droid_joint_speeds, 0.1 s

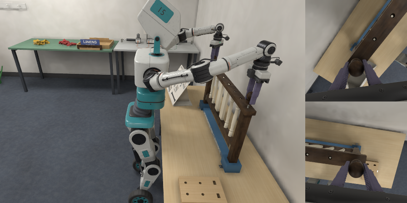R joints 123 39 -107 54 -72 109 14, 543 -372 485, 0 0 -100, -1 -100 0, 44. L joints 122 38 -109 58 -70 104 -27, 551 343 460, 0 0 -100, -71 -70 0, 44. Torso joints 386. Base. Camera 38 -1260 958, 1 87 -49, 100 0 3

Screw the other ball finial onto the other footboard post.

[0.00, 0.02, 0.00, 0.04, 0.00, -0.01, 0.02, 0.74, 0.00, 0.00, 0.00, 0.00, 0.00, 0.00, 0.00, 0.74, 0.000, 0.000, 0.000, 0.00]
